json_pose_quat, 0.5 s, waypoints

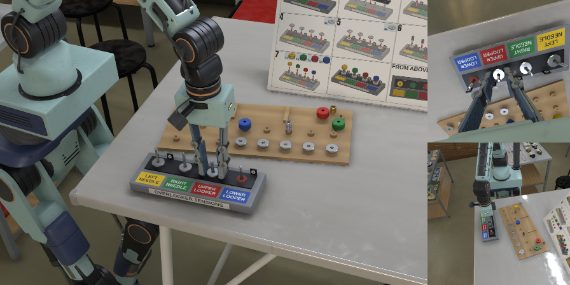R 509 -91 51, 0 0 -100, -99 -13 0, 27. Base. Camera 1003 -885 870, -40 66 -63, 88 46 -8
{"arm": {"position": [0.509, -0.091, 0.051], "rotation": [0.003, -0.753, 0.658, 0.000], "gripper": 0.027}, "base": [0.000, 0.000, 0.000]}

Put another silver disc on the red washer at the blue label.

{"arm": {"position": [0.508, -0.091, 0.061], "gripper": 0.035}}
